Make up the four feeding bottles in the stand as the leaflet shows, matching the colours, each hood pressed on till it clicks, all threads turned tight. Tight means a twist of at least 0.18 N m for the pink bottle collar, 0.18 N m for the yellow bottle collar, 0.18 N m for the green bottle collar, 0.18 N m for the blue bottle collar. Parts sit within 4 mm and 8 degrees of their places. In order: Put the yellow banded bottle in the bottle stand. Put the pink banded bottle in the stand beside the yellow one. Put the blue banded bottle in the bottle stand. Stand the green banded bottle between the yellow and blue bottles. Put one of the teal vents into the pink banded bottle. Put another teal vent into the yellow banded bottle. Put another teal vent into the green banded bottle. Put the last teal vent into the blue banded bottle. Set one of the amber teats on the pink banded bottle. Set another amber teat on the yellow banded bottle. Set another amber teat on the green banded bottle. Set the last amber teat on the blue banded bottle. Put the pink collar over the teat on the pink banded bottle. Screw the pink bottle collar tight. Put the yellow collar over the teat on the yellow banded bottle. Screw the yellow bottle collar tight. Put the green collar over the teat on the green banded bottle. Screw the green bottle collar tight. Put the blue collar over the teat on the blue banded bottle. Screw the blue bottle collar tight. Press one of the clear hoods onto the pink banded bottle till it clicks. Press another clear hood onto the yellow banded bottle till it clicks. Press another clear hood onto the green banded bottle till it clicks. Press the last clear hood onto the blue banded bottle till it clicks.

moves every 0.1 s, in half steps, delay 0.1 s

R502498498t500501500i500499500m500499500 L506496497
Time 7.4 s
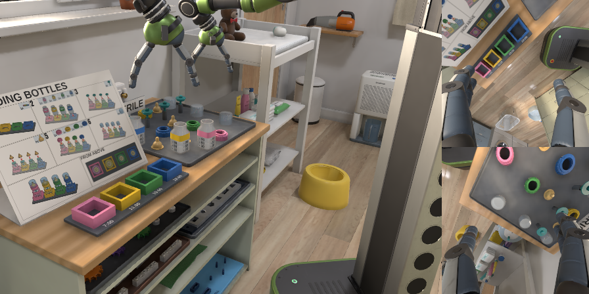C525 R494598630500600500401500483126t500425646i512574647m488574647e553521591 L469573496500600500599500517126t500575645i512426647m488426647e531486478

R505500493500496500500t500509500i500491500m500491500 L511510488500500502500
R513502488500490502500t500512500i500488500m500488500 L519534477501500504500
R519506479499482504500t500511500i500489500m500489500 L537564459501498506500
R527508472499476506500t500510499i500490499m500490499 L549584445501498508500
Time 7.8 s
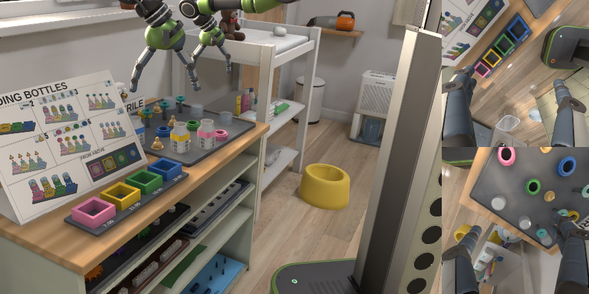C525 R495599629499600500402499478109t500436646i512562647m488562647e555522589 L470578493499600500598501517126t500575645i512426647m488426647e534491476

R530508468497470506500t500511500i500489500m500489500 L562596435501498510500
R534508465499468506500t500511500i500489500m500489500 L570598434501500510500
R534506467499468504500t500512500i500488500m500488500 L578596435499500510500
R536504467499468504500t500511500i500489500m500489500 L584590436499500510500
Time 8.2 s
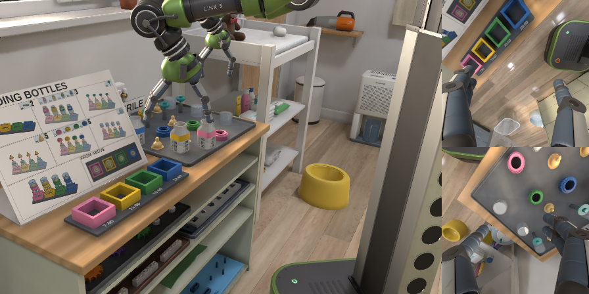C525 R501600623496600498408496461085t500448646i512550647m488550647e565527583 L481595482493600501598506518126t500575645i512426647m488426647e549508470

R538500471499468504500t500501500i500500499m500500499 L593584439500500512500
R540498468501468504500t500510500i500492500m500492500 L601576440500498512500
R542496470500468502500t500504500i500496500m500496500 L609568443497500510500
R544492470500468502500 L616558444497500510500
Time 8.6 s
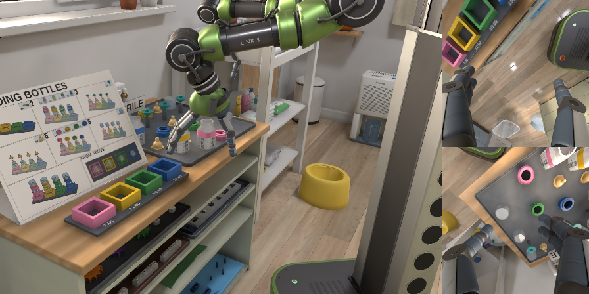C525 R507601618495600497418494444068t500457646i512543647m488543647e575530578 L498609472487599500597513518126t500575645i512426647m488426647e569522465

R545490472500468500500t500508499i500493500m500493500 L620548449497500510500
R545488474502468500500t500520496i500485498m500485498 L627540453497500510500
R547486473502468500500t500499500i500499500m500499500 L630530458497500510500
R547484475502468500500i500504500m500504500 L634520462497500510500
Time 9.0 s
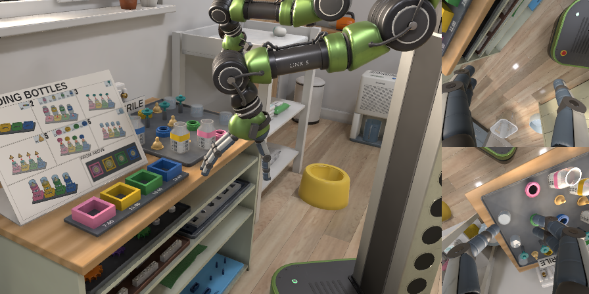C525 R515599613495600496430494429046t500470644i512533646m488533646e586531574 L519617463481598499596519518126t500575645i512426647m488426647e594530462

R549480477502468500500t500488502 L635508468497500508500
R550478479504468497500t500495500 L637496471497500508500
R552474481504468497500 L636484476495500509500
R550474481506468497500 L637474482495500509500
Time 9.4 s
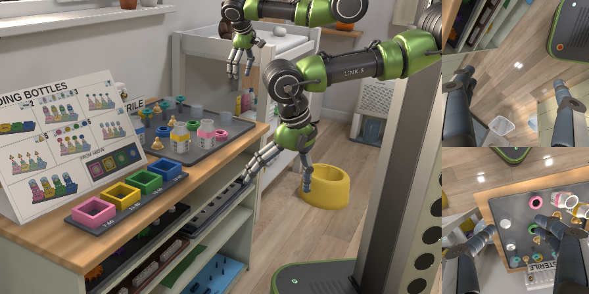C525 R523595610497600497445496416065t500459645i512540646m488540646e597531570 L542617458475597498595525518126t500575645i512426647m488426647e621531464

R548472483506470497500 L625468487495500509500
R543474486504474497500 L610464491497502506500
R535478491504480497500 L586466494497502504500
R525484495502484498500 L562472496499500504500
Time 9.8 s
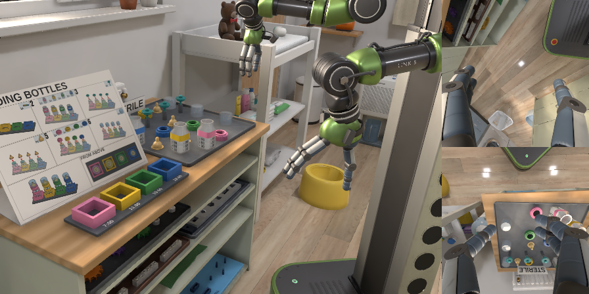C525 R530591607499600499458499409065t500459645i512540646m488540646e605530568 L560612456471596496594529516126t500575645i512426647m488426647e638527467

R516490496502490498500 L538484499498500502500
L518492500
hold
hold
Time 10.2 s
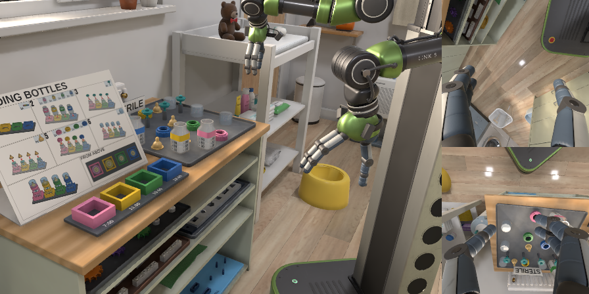C525 R533589607500600500464500407065t500458645i512540646m488540646e609530567 L567609456470595495594531516126t500575645i512426647m488426647e648524469

hold
B503502500
B512507500
B524515500
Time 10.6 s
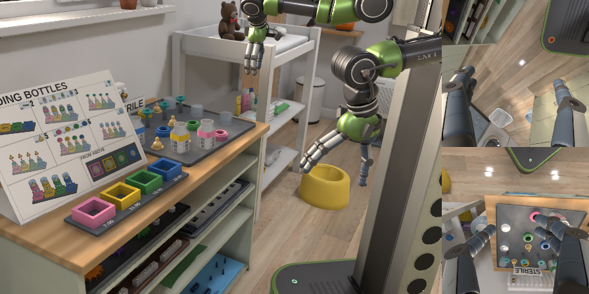C525 R532589606500600500464500407065t500458645i512540646m488540646e607530565 L566609455470595495594531516126t500575645i512426647m488426647e646524467

B535522500
B544527499
B550531499
B554533500
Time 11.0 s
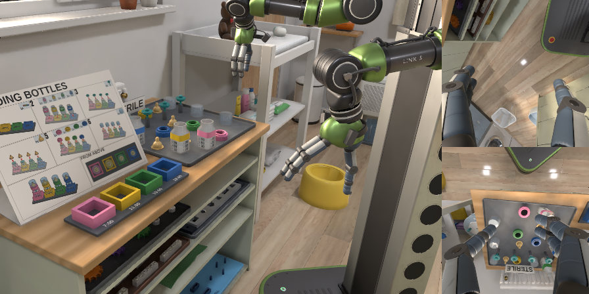C525 R516589592500600500463500407065t500458645i512540646m488540646e592530552 L549609441470595495594530516126t500575645i512426647m488426647e630524454

B554534500
B551532499
B545528499
B537523500
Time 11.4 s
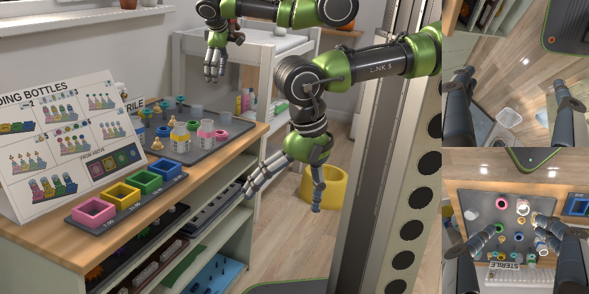C525 R496589575500600500463501407065t500458645i512540646m488540646e573530535 L530609423470595495594530516126t500575645i512426647m488426647e611524437

B527517500
B516509500
hold
R507500507
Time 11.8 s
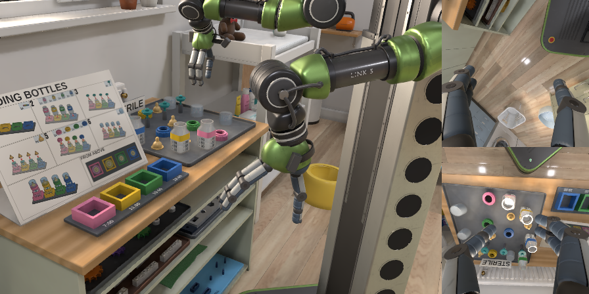C525 R489589568500600501463501407065t500458645i512540646m488540646e566530529 L523609417470595495594530516126t500575645i512426647m488426647e605523431

hold
hold
hold
hold
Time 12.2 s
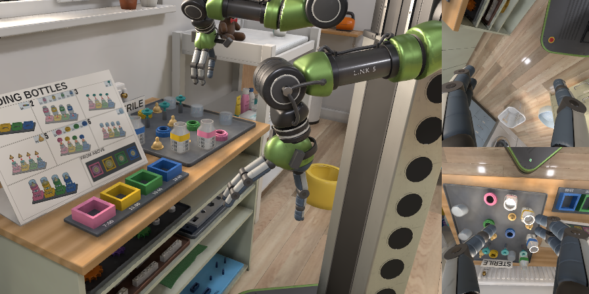C525 R491589570500600500463500407065t500458645i512540646m488540646e566530529 L524609419470595495594531516126t500575645i512426647m488426647e605524431

hold
hold
hold
hold
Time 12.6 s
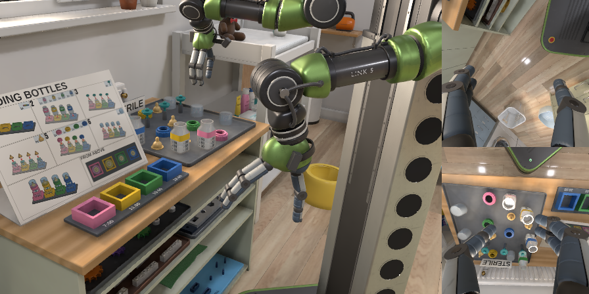C525 R490589569500600500463500407065t500458645i512540646m488540646e566530529 L523609418470595495594530516126t500575645i512426647m488426647e605524431

R490514497500506500500
R473532492500512500500
R450556487500520500500
R435576483500526500500
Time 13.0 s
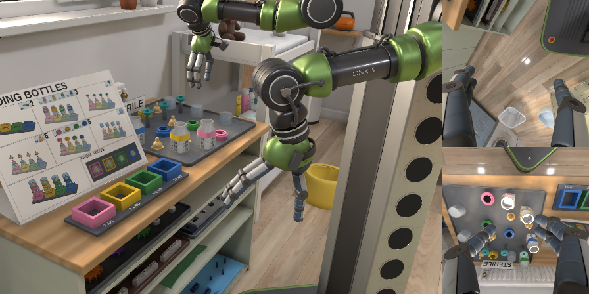C525 R488593569500600500459500409065t500458645i512540646m488540646e564530530 L524609418470595495594530516126t500575645i512426647m488426647e605524431

R429590484500530500500
R435594485498532500500
R454588488498528500500
R475576491498522502500
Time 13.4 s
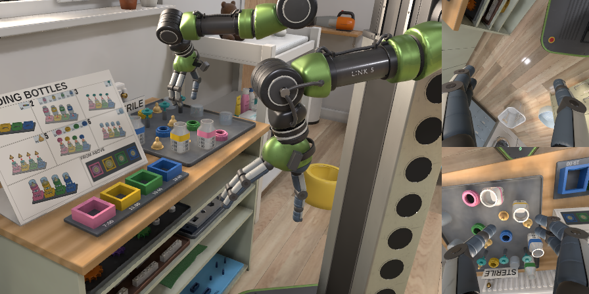C525 R475610566500600500442500418065t500458645i512540646m488540646e546531535 L523609418470595495594530516126t500575645i512426647m488426647e605524431

R492558497500514502500
R498542498
R502526500
hold
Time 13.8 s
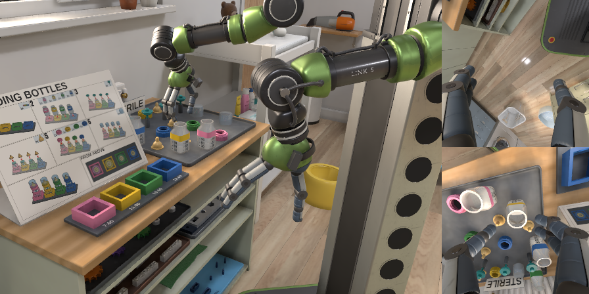C525 R473619565500600500437500422065t500458645i512540646m488540646e541531536 L524609418470595495594530516126t500575645i512426647m488426647e605524431

R502504500
hold
hold
hold
hold
